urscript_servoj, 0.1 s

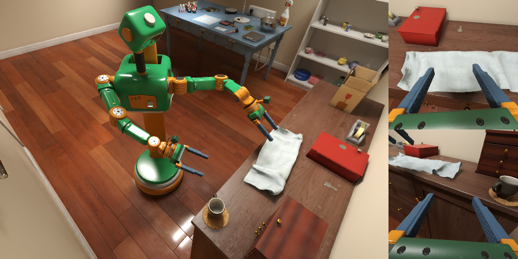R joints 81 -20 -107 41 10 9 -98, 446 288 846, 30 92 -25, 95 -32 0, 80. L joints 101 108 -83 96 52 -66 -131, 319 612 914, 48 66 -58, 84 -54 7, 79. Torso joints 635. Camera 908 200 1554, -69 6 -72, 4 100 5
servoj([1.4138, -0.3557, -1.8632, 0.7154, 0.1798, 0.1648, -1.7073]) # right
rq_move(0) # right
servoj([1.7597, 1.8818, -1.4439, 1.6813, 0.9038, -1.1602, -2.2853]) # left
rq_move(2) # left
set_torso([0.635])

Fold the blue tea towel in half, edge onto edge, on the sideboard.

servoj([1.7277, 1.7945, -1.4601, 1.7131, 0.8973, -1.1738, -2.2207]) # left
